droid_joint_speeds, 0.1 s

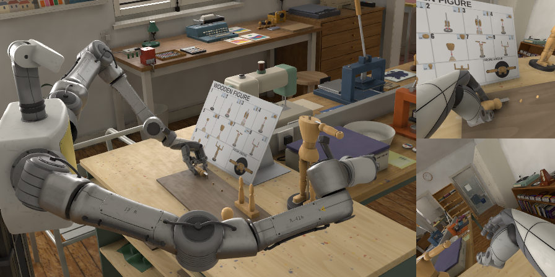R joints 64 44 -43 51 -63 36 -158, 872 -154 281, 14 91 -39, 99 -15 0, 39, tips 14 23 134, 26 78 136, 7 78 135, -11 43 71. L joints 72 96 -122 109 -66 -16 -150, 527 405 25, 24 -55 -80, -92 -39 -1, 10, tips 15 -31 135, 16 -68 136, 7 -47 80, -11 -43 72. Torso joints 684. Base. Camera 328 -1374 939, 12 91 -40, 99 -15 -5

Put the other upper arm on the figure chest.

[0.00, 0.00, 0.00, 0.00, 0.00, 0.00, 0.00, 0.63, 0.000, 0.000, 0.000, 0.000, 0.000, 0.000, 0.000, 0.000, 0.000, 0.000, 0.000, 0.000, 0.00, 0.00, 0.00, 0.00, 0.00, 0.00, 0.00, 1.00, 0.000, 0.000, 0.000, 0.004, 0.011, -0.003, 0.000, 0.000, 0.000, 0.000, 0.000, 0.000, 0.000, 0.000, 0.000, 0.00]
